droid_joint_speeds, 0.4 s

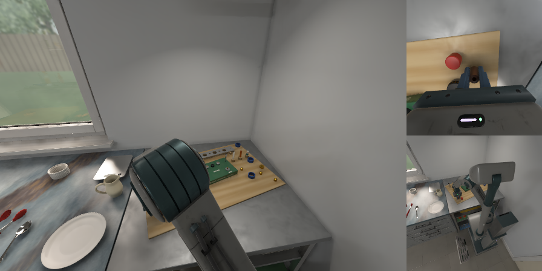R joints -55 28 -26 110 17 44 6, 455 262 926, 2 0 -100, -23 97 0, 19. Torso joints 500. Base. Camera 15 137 1539, 87 -13 -48, -14 -99 0

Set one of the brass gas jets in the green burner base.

[0.02, 0.02, 0.01, -0.03, 0.00, 0.02, -0.02, 0.60, 0.000, -0.001, 0.000, 0.006]
